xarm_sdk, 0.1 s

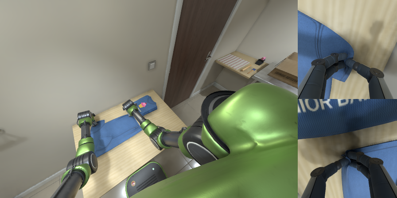R 628 -129 875, -3 0 -100, -100 4 3, 0, tips 0 -6 139, 12 9 142, -12 9 143. L 695 187 875, -4 0 -100, 99 9 -4, 0, tips 0 4 138, 12 -9 142, -12 -8 142. Base. Camera 101 -38 1737, 54 -32 -78, -50 -86 0
right.set_servo_cartesian([627.9, -128.7, 874.8, 178.0, 0.1, -92.2])
right.set_gripper_position(0)
right.move_thumb(0.0, -5.5, 138.6)
right.move_index(11.5, 8.9, 142.5)
right.move_middle(-11.5, 9.4, 142.9)
left.set_servo_cartesian([695.3, 187.4, 875.5, -177.6, -0.3, 95.4])
left.set_gripper_position(0)
left.move_thumb(0.0, 4.5, 138.0)
left.move_index(11.5, -8.9, 142.3)
left.move_middle(-11.5, -8.4, 142.4)
base.move(0.0, 0.0, 0.0)

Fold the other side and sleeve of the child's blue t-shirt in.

right.set_servo_cartesian([625.2, -128.8, 875.0, 177.6, 0.3, -92.2])
right.move_thumb(0.0, -4.5, 140.6)
right.move_index(11.5, 5.9, 143.5)
right.move_middle(-11.5, 6.4, 142.9)
left.set_servo_cartesian([692.7, 187.3, 875.6, -176.9, -0.1, 95.4])
left.move_thumb(0.0, 8.5, 142.0)
left.move_index(11.5, -9.9, 144.3)
left.move_middle(-11.5, -9.4, 144.4)
base.move(-0.1, 0.2, 0.0)
